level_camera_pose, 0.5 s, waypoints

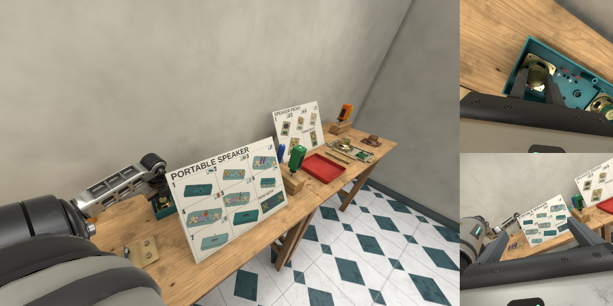R 327 155 -41, -51 7 86, 84 25 48, 110. L -276 513 413, -15 98 14, 66 0 75, 31. Base. Head 34 34. Camera 559, 0 56 83, 100 0 0
R582539240449507586584525548110 L431628353485598514566500575031 B500500500 E500500

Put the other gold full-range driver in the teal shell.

L431631353485598514566500575000 E501500
